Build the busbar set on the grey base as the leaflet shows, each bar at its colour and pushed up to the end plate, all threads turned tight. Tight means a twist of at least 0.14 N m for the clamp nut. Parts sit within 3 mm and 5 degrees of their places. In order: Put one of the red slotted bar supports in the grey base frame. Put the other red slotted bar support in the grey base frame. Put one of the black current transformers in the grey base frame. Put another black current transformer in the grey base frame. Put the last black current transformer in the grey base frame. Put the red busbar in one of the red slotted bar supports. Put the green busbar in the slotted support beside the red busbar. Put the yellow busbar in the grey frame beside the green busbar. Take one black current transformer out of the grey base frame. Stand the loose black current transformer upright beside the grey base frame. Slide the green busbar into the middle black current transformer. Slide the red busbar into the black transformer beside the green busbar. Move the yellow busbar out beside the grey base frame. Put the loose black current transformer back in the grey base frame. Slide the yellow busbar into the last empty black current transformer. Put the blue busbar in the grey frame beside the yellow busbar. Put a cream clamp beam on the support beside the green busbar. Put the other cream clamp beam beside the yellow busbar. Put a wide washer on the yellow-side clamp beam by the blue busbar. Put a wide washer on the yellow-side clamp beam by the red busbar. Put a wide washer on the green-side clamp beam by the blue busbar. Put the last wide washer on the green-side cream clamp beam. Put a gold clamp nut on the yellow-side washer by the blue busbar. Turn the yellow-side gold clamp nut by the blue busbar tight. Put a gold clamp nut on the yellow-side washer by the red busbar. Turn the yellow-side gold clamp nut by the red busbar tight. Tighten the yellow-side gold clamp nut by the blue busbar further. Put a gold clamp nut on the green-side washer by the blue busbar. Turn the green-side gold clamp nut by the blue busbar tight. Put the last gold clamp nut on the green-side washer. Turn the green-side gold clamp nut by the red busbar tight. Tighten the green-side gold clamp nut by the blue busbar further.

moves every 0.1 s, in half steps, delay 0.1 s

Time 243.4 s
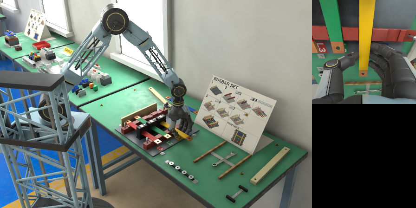C530 R525756614505600503576494564025t500475675i530524677m500524677r470524677e453595600

Ri500501500m500501500r500501500
Rt500499500i500501500m500501500r500501500
Rt500498500i500503500m500502500r500503500
Ri500502500m500502500r500502500
Ri500501500
Rt500498500i500501500m500502500r500501500
Rt500498500
Rt500497500
Rt500498501i500501501
hold
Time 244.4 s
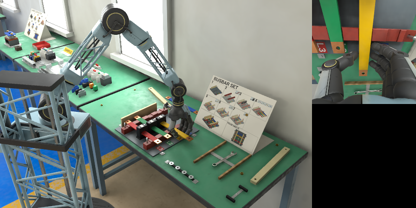C530 R525756614505600503576494564035t500470675i530528677m500528678r470528678e453595600

Rr500501500
R500500498500500502500t500498500i500502500m500502500r500503500
R507500491505500505500t500497500i500503500m500503500
R516500484509500511500
R525500473516500518500
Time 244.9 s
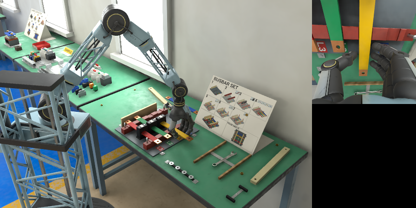C530 R526756613502600505577495564040t500467676i530531678m500531678r470531678e454595598

R530500468521498521500
R533500461523498523500
R533502461523500525500
R532500464523500525500
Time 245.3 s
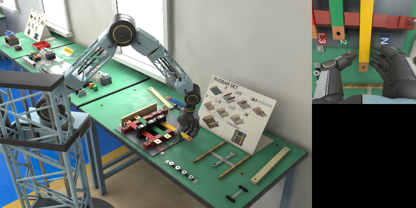C530 R532756606486597519576498565042t500466676i530532678m500531678r470531678e463602583

R528500468521500521500
R521500475516500516500
R514502484511500511500
R507502491
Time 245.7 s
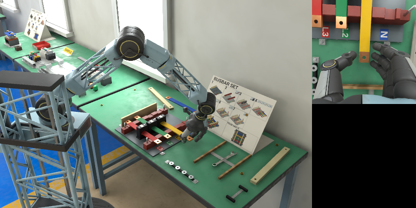C530 R537756600473591532576500565042t500466676i530532678m500531678r470531678e471613571

R501500496502500502500
hold
R500500500
hold
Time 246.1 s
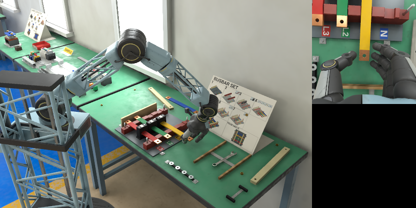C530 R538756599471590533576500565042t500466676i530532678m500531678r470531678e473616569

hold
Rt500502500i500498500m500499500r500499500
R498500498t500503499
Rt500511497i500494498m500495499r500495499
Rt500503500i500497500m500498500r500498500
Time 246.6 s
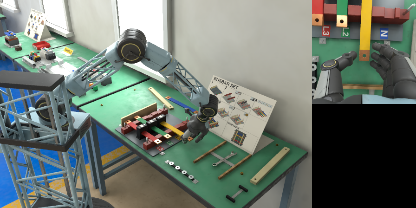C530 R537756599471590533576500565037t500470675i530529678m500530678r470530678e473615569

Rt500503501i500495501m500496501r500496501
Rt500502502i500497501m500497501r500497501
Rt500503501i500495500m500496500r500496500
Rt500504500m500494500r500495500
